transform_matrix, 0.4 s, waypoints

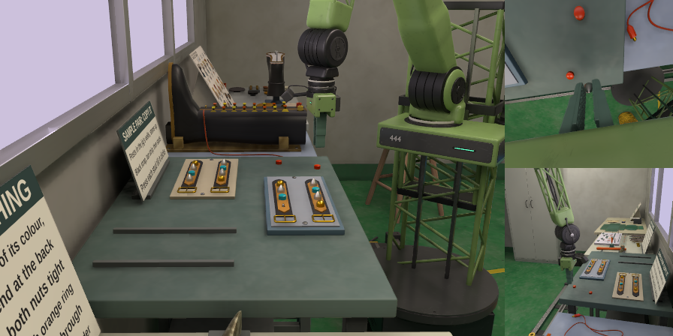R 586 -92 843, 0 0 -100, -73 -69 0, 14. Base. Camera 1649 549 1181, -74 -60 -30, -62 78 0
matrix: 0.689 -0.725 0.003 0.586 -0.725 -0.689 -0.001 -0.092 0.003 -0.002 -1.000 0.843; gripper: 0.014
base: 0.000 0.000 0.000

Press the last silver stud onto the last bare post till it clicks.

matrix: 0.689 -0.725 0.001 0.741 -0.725 -0.689 -0.001 -0.037 0.001 -0.001 -1.000 0.854; gripper: 0.000
